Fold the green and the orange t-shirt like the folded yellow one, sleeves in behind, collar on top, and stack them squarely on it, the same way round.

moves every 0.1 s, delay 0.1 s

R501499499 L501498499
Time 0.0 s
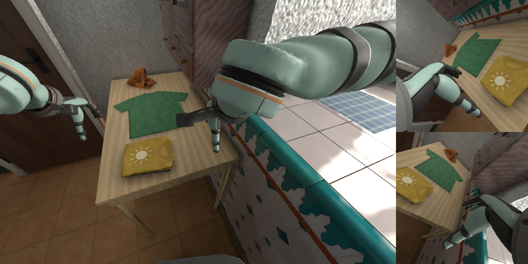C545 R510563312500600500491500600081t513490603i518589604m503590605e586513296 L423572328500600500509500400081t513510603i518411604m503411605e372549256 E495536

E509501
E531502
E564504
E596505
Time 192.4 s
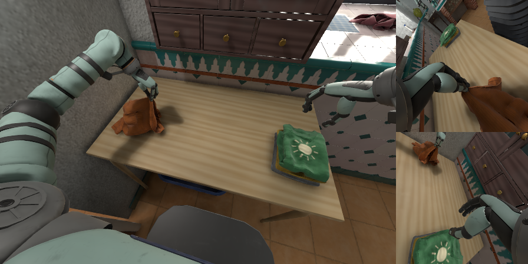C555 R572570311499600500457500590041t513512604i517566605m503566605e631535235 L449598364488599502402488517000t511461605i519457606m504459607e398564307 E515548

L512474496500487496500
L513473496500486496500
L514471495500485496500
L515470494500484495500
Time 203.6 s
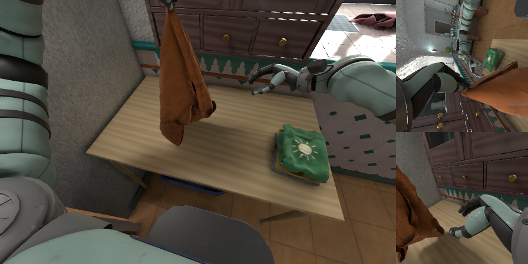C555 R539569341418558504502495600040t513513605i517565606m503566605e622555259 L485520341534583545411513543000t511461604i519457606m503458607e407540315 E515548

R498489492499508506500 L501497496503508500500
R498489492499507507500 L501498496503508500500
R498490492499507506500 L501498496503507500500
R498491492499507506500 L502498497503507500500
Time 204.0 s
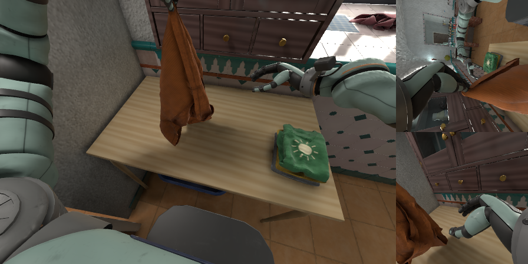C555 R539564338414550513514497599040t513513605i517565606m503566605e624554256 L486520339539581544416511554000t510461604i518458605m503458607e408541316 E515548

R499491493500506505500 L501499497503507500500
R499492493500506505500 L501499497502506500500
R498493494499505505500 L501498497502505500500
R498494496500503503500
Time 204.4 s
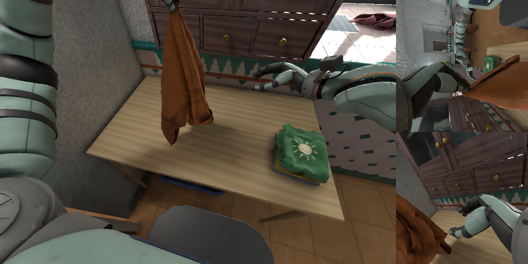C555 R538561336412543522524499597040t513513605i517565606m503566605e625556254 L487520339543579543422509562000t510461604i518458606m503458607e410542316 E515548

hold
R500498498500500500500
hold
hold
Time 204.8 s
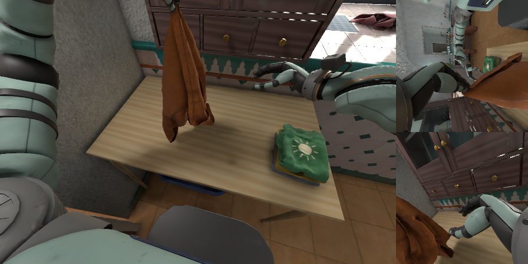C555 R538560335412542523525500597040t513513605i517565606m503566605e625557254 L487520338544579543423509563000t510461604i518458606m503458607e410542317 E515548

hold
hold
R499499500
hold
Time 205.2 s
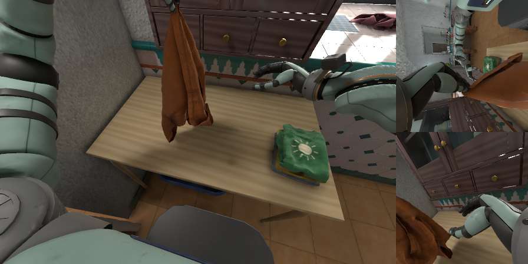C555 R538560335412542523525500597040t513513605i517565606m503566605e625557254 L487520338544579543423509563000t510461604i518458606m503458607e410542317 E515548

hold
R500499499
hold
hold
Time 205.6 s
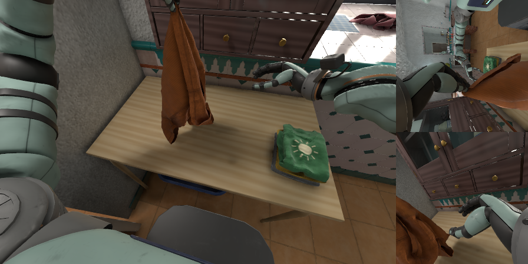C555 R538560336412542523525500597040t513513605i517565606m503566605e624557254 L487520338544579543423509563000t510461604i518458606m503458607e410542317 E515548

hold
hold
hold
hold
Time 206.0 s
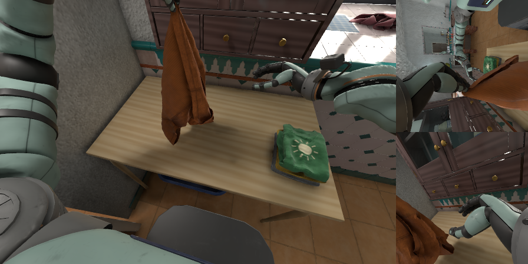C555 R538560336412542523525500597040t513513605i517565606m503566605e624557254 L487520338544579543423509563000t510461604i518458606m503458607e410542317 E515548

hold
R494497499501500502500t500497500i500503500m500503501
R487496500501500504500m500503501
R482495501501500506500m500502500
R479494502502500506500
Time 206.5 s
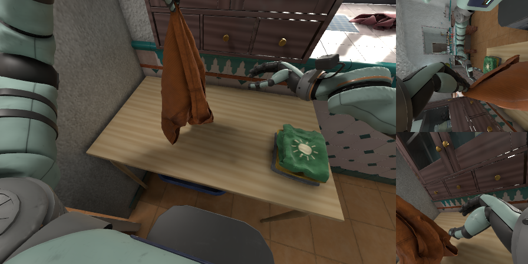C555 R534559336411538523525500597044t512511605i517568606m503568606e623560256 L487520338544579543423508563000t510461604i518458606m503458607e410542317 E515548

R478494501502500507500
R478494501502500508500
R477494501502500507500e483518515
R477494501502500507500e482518514
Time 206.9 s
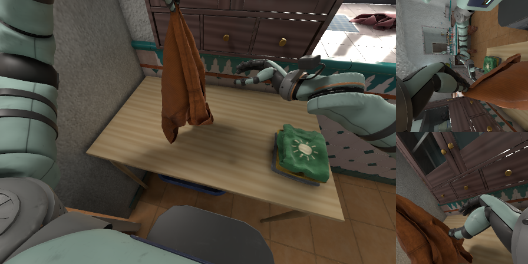C555 R525557337407528524525500597045t512510605i517568606m503568605e617568262 L487520338544579543423508563000t510461604i518458606m503458607e410542317 E515548

R478494501502500507500e481519513
R479495502502501507500e480519512
R482496501502500506500 L500499498500501500500
R485496500502500505500
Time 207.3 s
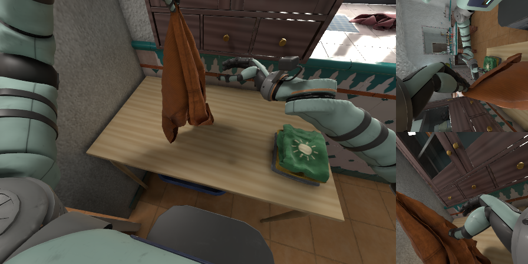C555 R515555338405518525525500597045t512510605i517568606m503568605e609575268 L487520338544579543423509563000t510461604i518458606m503458607e410542317 E515548

R491496499
hold
hold
R501499499
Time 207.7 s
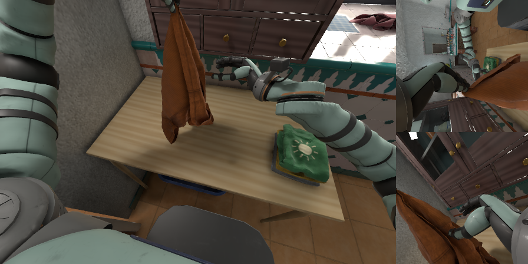C555 R512554339404514525525500597045t512510605i517568606m503568605e605579270 L487520338544579543423509564000t510461604i518458606m503458607e411542317 E515548

R501499499 L500498499
L500498499
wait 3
R497496496t500502500i500499500m500498500
R494494494t500508500i500493500m500493500
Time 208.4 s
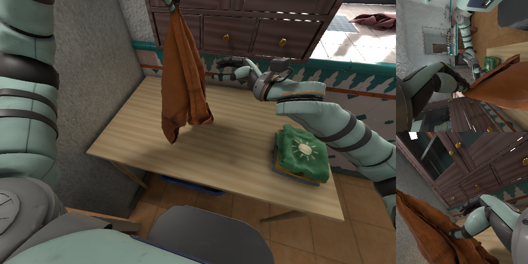C555 R512554339404514525525500597045t512510605i517568606m503568605e605579270 L487520338544579543423509564000t510461604i518458606m503458607e410542317 E515548

R492493493t500512500i500488500m500488500
R490493494t500512500i500487500m500488500
R489494496t500504499i500496499m500499499
R489496498t501514496i500490497m500495498
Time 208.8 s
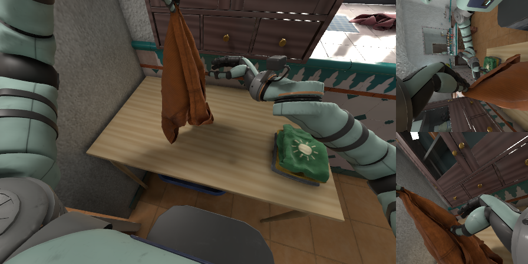C555 R508552337404514525525500597025t512520605i517558606m503558605e602579272 L487520338544579543423509564000t510461604i518458606m503458607e410542317 E515548

R489498500t500503500i500498500m500497500
R488498501t501507499i500493499m500496500
R488497501t502514495i500489497m500495499
R489498501t500499500i501500500m501500500
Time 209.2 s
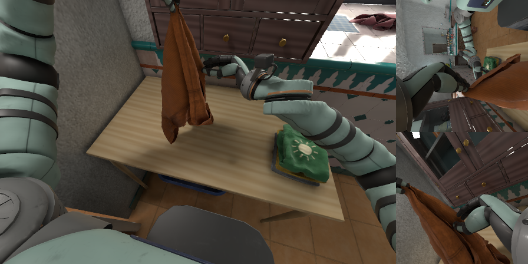C555 R503551337404514525525500597013t513527604i517552605m503554605e598580275 L487520338544579543423509564000t510461604i518458606m503458607e411542317 E515548

R490498501t499494502i500505502m500500501
R491498501i500508502
hold
R499499499
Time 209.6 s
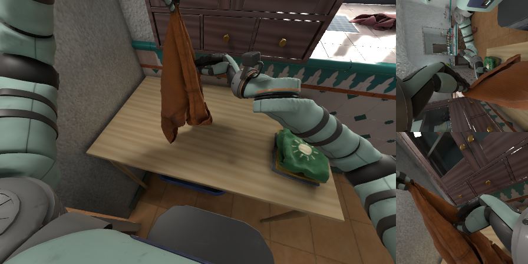C555 R498551338404514525525500597013t513527604i518552605m503554605e593581278 L487520338544579543423509564000t510461604i518458606m503458607e411542317 E515548

hold
hold
hold
hold
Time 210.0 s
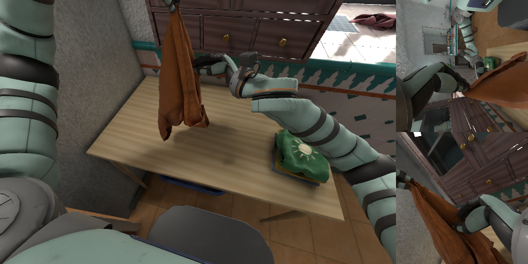C555 R498551338404514525525500597016t512525605i518554605m503554605e593581278 L487520338544579543423509564000t510461604i518458606m503458607e411542317 E515548

R501498499
R502498499
hold
hold
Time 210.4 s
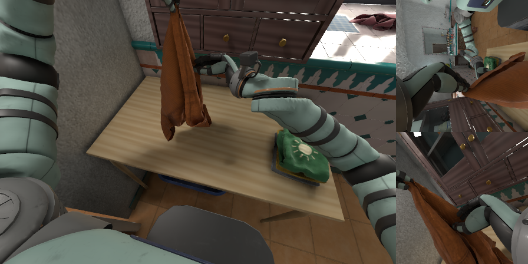C555 R498551339404514525525500597016t512525605i518554605m503554605e593581278 L487520338544579543423509564000t510461604i518458606m503458607e411542317 E515548

hold
hold
hold
hold
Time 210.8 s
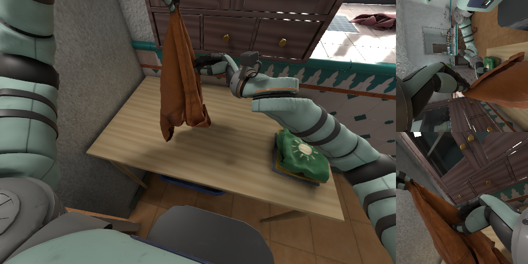C555 R498551339404514525525500597016t512525605i518554605m503554605e593581278 L487520338544579543423509564000t510461604i518458606m503458607e411542317 E515548

hold
hold
hold
hold
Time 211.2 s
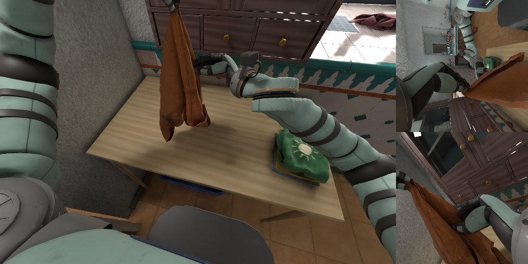C555 R498551339404514525525500597016t512525605i518554605m503554605e593581278 L487520338544579543423509564000t510461604i518458606m503458607e411542317 E515548

hold
hold
hold
hold
hold
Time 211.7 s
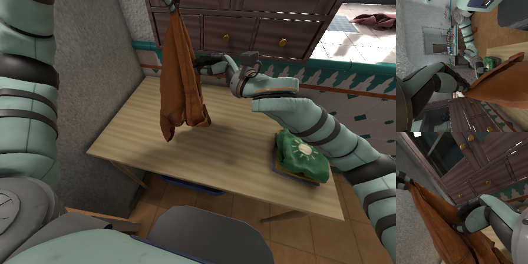C555 R498551339404514525525500597016t512525605i518554605m503554605e593581278 L487520338544579543423509564000t510461604i518458606m503458607e411542317 E515548

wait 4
R497498499
R494498499
R492498500
R491497500e494497505
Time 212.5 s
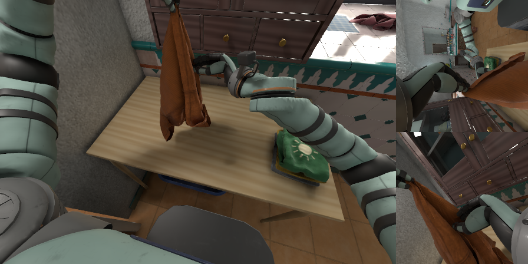C555 R497551339404514525525500597016t512525605i518554605m503554605e592581278 L487520338544579543423509564000t510461604i518458606m503458607e410542317 E515548

R491497500
R491497500
R492498500
R494498500
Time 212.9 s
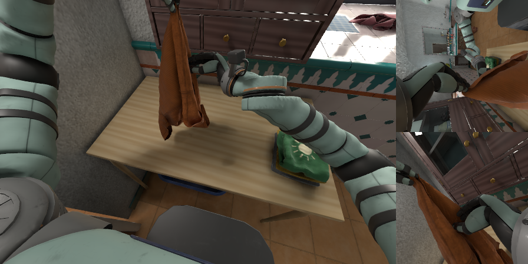C555 R493551339404514525525500597016t512525605i518554605m503554605e588580280 L487520338544579543423509564000t510461604i518458606m503458607e411542317 E515548

R497498499
hold
hold
hold
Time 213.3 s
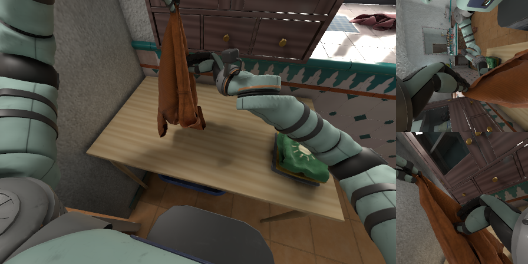C555 R491550340404514525525500597016t512525605i518554605m503554605e587580281 L487520338544579543423509564000t510461604i518458606m503458607e411542317 E515548

hold
hold
hold
hold
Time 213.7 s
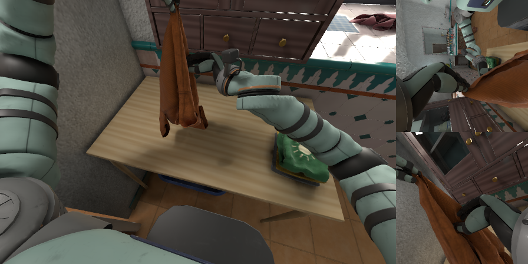C555 R491550340404514525525500597016t512525605i518554605m503554605e587580281 L487520338544579543423509564000t510461604i518458606m503458607e411542317 E515548

hold
hold
hold
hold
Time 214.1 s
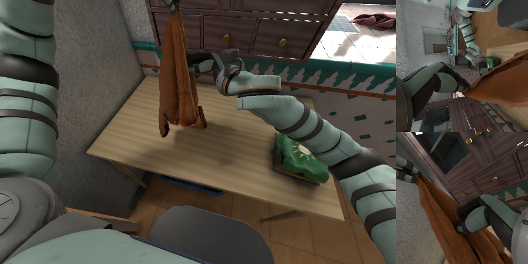C555 R491550340404514525525500597016t512525605i518554605m503554605e587580281 L487520338544579543423509564000t510461604i518458606m503458607e411542317 E515548

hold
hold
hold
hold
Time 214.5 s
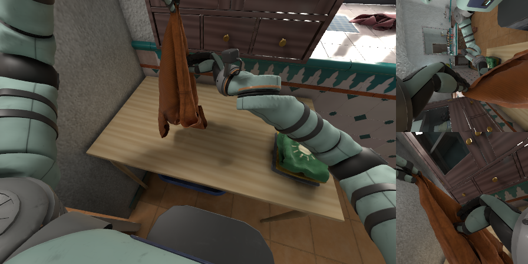C555 R491550340404514525525500597016t512525605i518554605m503554605e587580281 L487520338544579543423509564000t510461604i518458606m503458607e411542317 E515548

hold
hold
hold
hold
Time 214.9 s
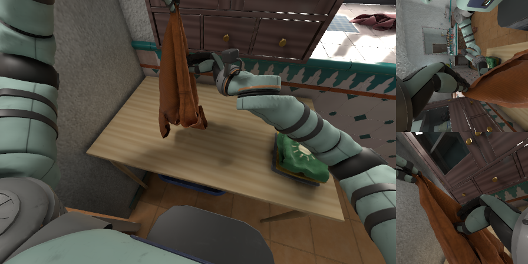C555 R491550340404514525525500597016t512525605i518554605m503554605e587580281 L487520338544579543423509564000t510461604i518458606m503458607e411542317 E515548

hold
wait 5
R505498497t500498500i500501500m500502500
R510499496t500493500i500507500m500507500
R513499496
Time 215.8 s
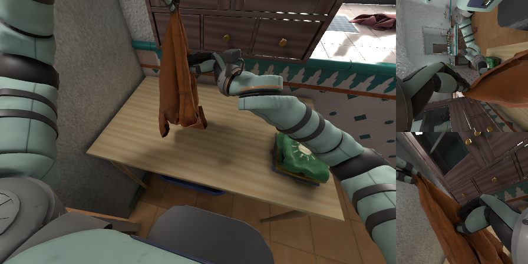C555 R492550339404514525526500597017t512524605i518554605m503554605e587580281 L487520338544579543423509564000t510461604i518458606m503458607e411542317 E515548

R514499496
R515500496
R514500496
R514501497
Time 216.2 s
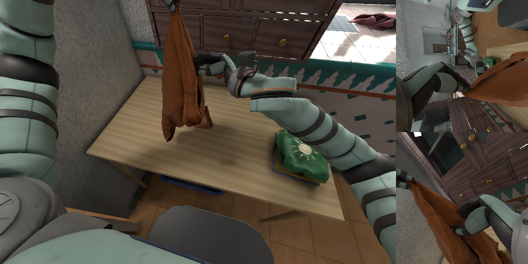C555 R498551338404514525526500597029t512519605i518560605m503560605e592581278 L487520338544579543423509564000t510461604i518458606m503458607e411542317 E515548

R514501498e514497492
R514501499e514497493
R514501500e512498493
R513502502e510498494
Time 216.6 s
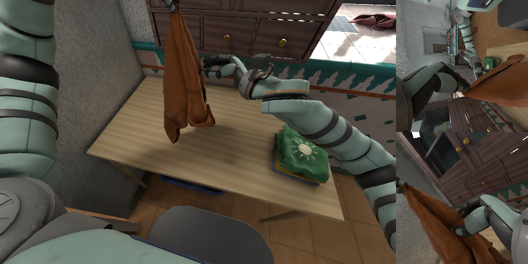C555 R504552338404514525525500597030t512518605i518561605m503561605e598580275 L487520338544579543423509564000t510461604i518458606m503458607e411542317 E515548

R512502504
R511502505
R509501504
R505500502
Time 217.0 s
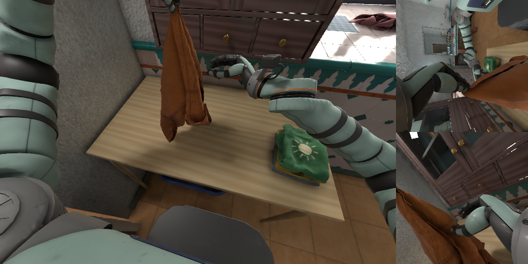C555 R509554341404514525525500597030t512518605i518561605m503561605e602579272 L487520338544579543423509564000t510461604i518458606m503458607e410542317 E515548

hold
hold
hold
hold
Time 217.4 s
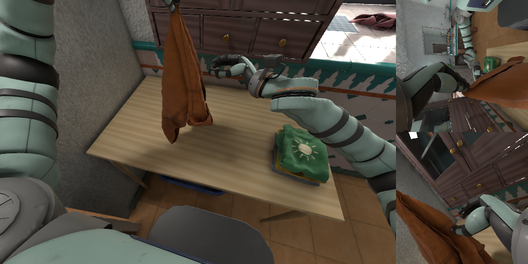C555 R510554341404514525525500597030t512518605i518561605m503561605e603579272 L487520338544579543423509564000t510461604i518458606m503458607e410542317 E515548

hold
hold
hold
hold
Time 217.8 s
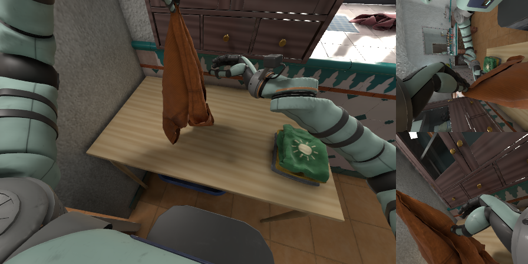C555 R510554341404514525525500597030t512518605i518561605m503561605e603579272 L487520338544579543423509564000t510461604i518458606m503458607e410542317 E515548

hold
hold
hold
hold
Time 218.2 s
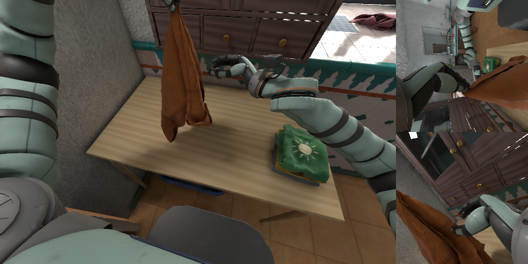C555 R510554341404514525525500597030t512518605i518561605m503561605e602579272 L487520338544579543423509564000t510461604i518458606m503458607e410542317 E515548

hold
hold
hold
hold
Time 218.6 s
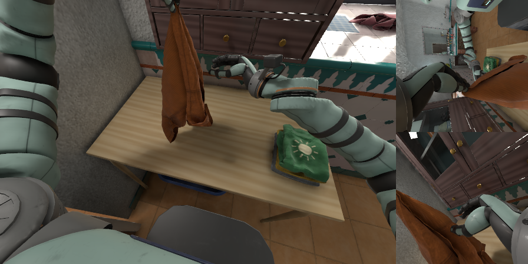C555 R510554341404514525525500597030t512518605i518561605m503561605e602579272 L487520338544579543423509564000t510461604i518458606m503458607e410542317 E515548

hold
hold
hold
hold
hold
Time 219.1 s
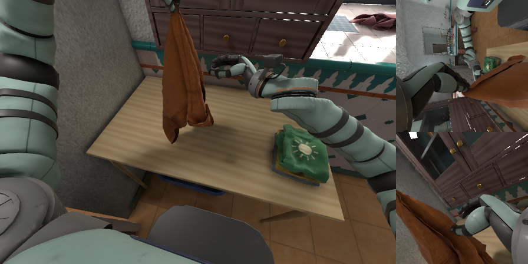C555 R510554341404514525525500597030t512518605i518561605m503561605e602579272 L487520338544579543423509564000t510461604i518458606m503458607e410542317 E515548

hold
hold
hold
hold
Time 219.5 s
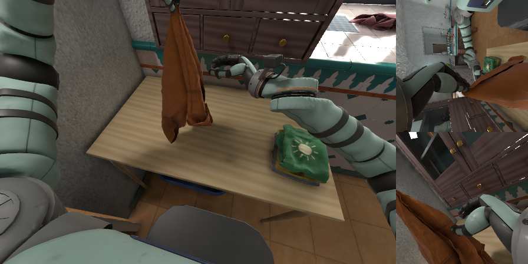C555 R510554341404514525525500597030t512518605i518561605m503561605e602579272 L487520338544579543423509564000t510461604i518458606m503458607e410542317 E515548

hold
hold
R501499504500496500500t500497500i500503500m500503500
R502500509500491500500t500493500i500507500m500507500
R503499510500489500500
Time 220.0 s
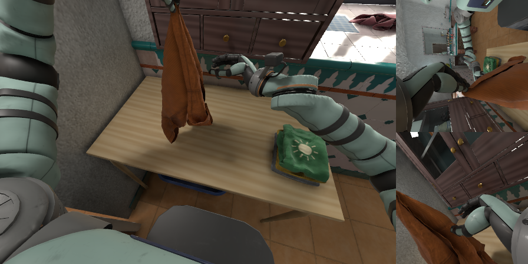C555 R510554343403514521521500598032t512517605i518562605m503562605e603577272 L487520338544579543423509564000t510461604i518458606m503458607e411542317 E515548

R503499510500488500500
R502499508500488500500
R496500504500488500500e505435509
R497500505500490500500
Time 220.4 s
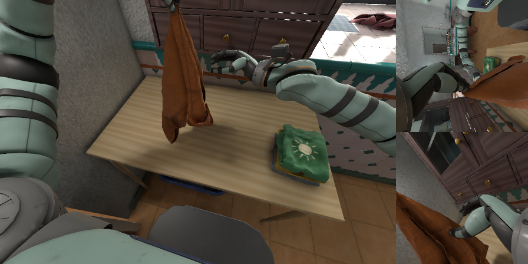C555 R510555346401514503503500600043t512512605i518567605m503567605e608563274 L487520338544579543423509564000t510461604i518458606m503458607e410542317 E515548

R503498508500492501500e478396510
R507496509500492500500e469418509
R504496505500489499500e470456509
R499499503500485499500e471480512
